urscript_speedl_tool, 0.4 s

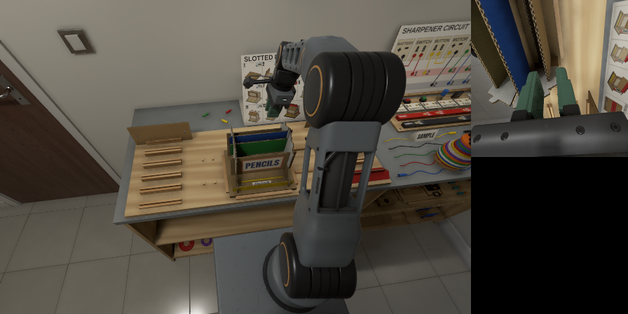R 124 505 544, -13 99 -2, -14 0 99, 20. Base. Head -8 55. Camera 753, 0 82 57, 100 0 0

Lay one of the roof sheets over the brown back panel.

speedl(in_tool([-0.211, 0.129, 0.030, 0.00, -0.83, 0.00]), a=5)
rq_move(202)
set_base([0.000, 0.000, 0.000])
set_head([0.00, 0.00])
